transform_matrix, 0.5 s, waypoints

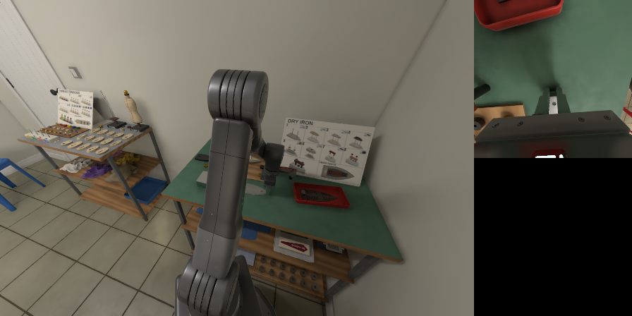R 372 -319 16, 0 0 -100, -84 54 0, 13. Camera -85 -26 603, 77 -23 -60, -28 -96 0
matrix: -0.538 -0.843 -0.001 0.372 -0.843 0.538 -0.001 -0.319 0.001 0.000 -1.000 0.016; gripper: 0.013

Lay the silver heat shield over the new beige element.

matrix: -0.538 -0.843 -0.001 0.395 -0.843 0.538 -0.001 -0.322 0.001 0.001 -1.000 0.133; gripper: 0.000
